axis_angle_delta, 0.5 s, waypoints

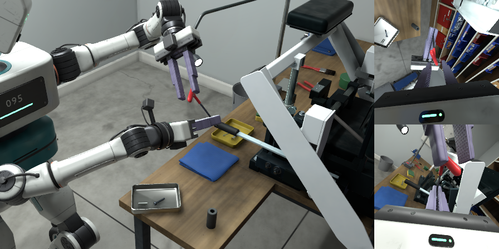R 575 335 1008, 25 96 -14, 83 -14 53, 4. L 518 280 1102, 66 -50 -56, 74 32 59, 35. Camera 1056 -463 1632, -48 67 -57, 80 60 4

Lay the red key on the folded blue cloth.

right position: -2.3 -1.3 -3.1; rotation: -0.17 -0.79 0.59 16.8; gripper: 0.0
left position: -6.5 -0.7 -2.3; rotation: 0.87 -0.07 -0.49 17.9
